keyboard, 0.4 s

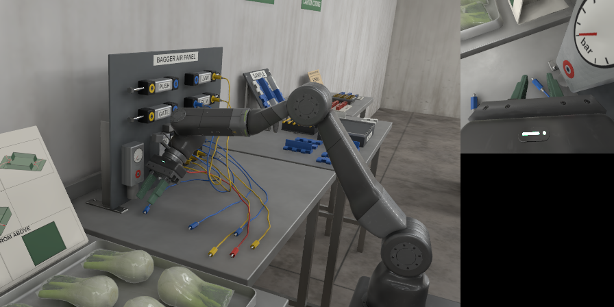R -202 493 1161, -48 71 -52, -74 0 68, 39. Base. Camera 538, 2 29 96, 100 -6 0

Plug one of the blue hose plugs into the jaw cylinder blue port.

> d2 f27 w1 q2
